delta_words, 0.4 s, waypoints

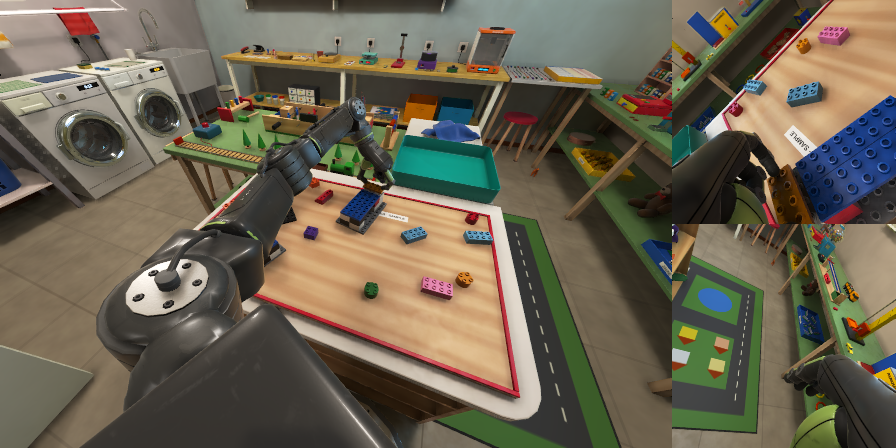R 567 233 -168, 0 100 0, 70 0 71, 96, tips 15 -12 123, 21 106 124, 4 106 125, -13 107 122, -28 104 102. L 118 418 580, -1 100 -1, -83 0 56, 30, tips 16 -17 108, 16 -78 109, 6 -45 62, -10 -42 56, -22 -42 51. Base. Head 44 45. Camera 486, 0 71 71, 100 0 0

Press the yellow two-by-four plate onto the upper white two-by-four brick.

R right 0 L left 1 down 5 near 3 cw 1 close 15t500493499i501507498m500500500r500500500l500500500 B500500500
